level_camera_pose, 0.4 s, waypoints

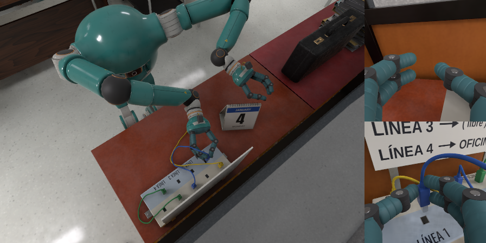R 103 742 254, 24 12 -96, -97 -3 -24, 7, tips 0 -15 144, 12 6 146, -12 11 145. L 339 682 483, 74 14 -65, -67 15 -73, 22, tips 0 20 145, 12 -19 146, -12 -19 147. Base. Camera 844, 2 89 46, 100 -2 0
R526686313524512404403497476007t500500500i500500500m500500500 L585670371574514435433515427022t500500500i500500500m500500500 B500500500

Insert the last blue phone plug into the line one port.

R526689314525515404403498474000t500527485i500479488m500479490 Lt500501500i500499500m500499500
